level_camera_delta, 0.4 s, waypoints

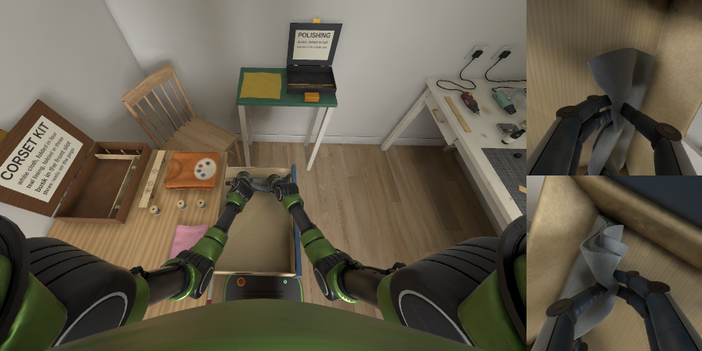R 56 936 459, 0 97 25, 56 21 -80, 2, tips 0 -14 144, 12 6 146, -12 5 147. L -89 935 471, 1 97 25, -5 -25 97, 5, tips 0 15 145, 12 -8 146, -12 -7 146. Base. Head 0 60. Camera 1647, 0 87 50, 100 0 0

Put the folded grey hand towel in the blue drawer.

R500508490500500500498t500524488i500483491m500481490 L499508490501500501495t500475487i500520490m500520489 B500500500 E501500
